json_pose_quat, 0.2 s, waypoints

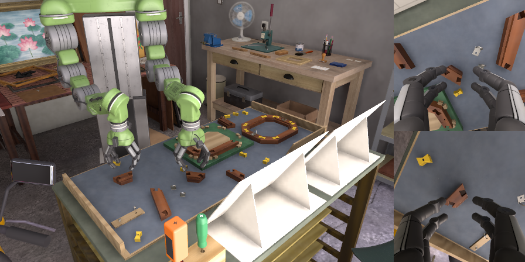R 541 43 970, 0 0 -100, 34 94 -1, 50, tips 18 -33 147, 18 33 147, -18 33 147, -18 -32 146. L 613 291 985, 1 0 -100, 19 -98 1, 49, tips 18 33 146, 18 -32 146, -18 -33 146, -18 33 147. Base. Camera 1588 162 1633, -88 13 -46, 16 99 -2
{"right": {"position": [0.541, 0.043, 0.970], "rotation": [0.001, -0.170, -0.985, 0.002], "gripper": 0.050, "thumb": [0.018, -0.033, 0.147], "index": [0.018, 0.033, 0.147], "middle": [-0.018, 0.033, 0.147], "ring": [-0.018, -0.032, 0.146]}, "left": {"position": [0.613, 0.291, 0.985], "rotation": [0.002, 0.996, 0.094, 0.003], "gripper": 0.049, "thumb": [0.018, 0.033, 0.146], "index": [0.018, -0.032, 0.146], "middle": [-0.018, -0.033, 0.146], "ring": [-0.018, 0.033, 0.147]}, "base": [0.000, 0.000, 0.000]}

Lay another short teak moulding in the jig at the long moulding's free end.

{"right": {"rotation": [0.001, -0.139, -0.990, 0.003], "index": [0.018, 0.033, 0.146], "middle": [-0.018, 0.034, 0.147], "ring": [-0.018, -0.033, 0.146]}, "left": {"position": [0.612, 0.299, 0.985], "rotation": [0.003, 0.995, 0.103, 0.002], "index": [0.018, -0.033, 0.146]}, "base": [0.000, 0.000, -0.001]}
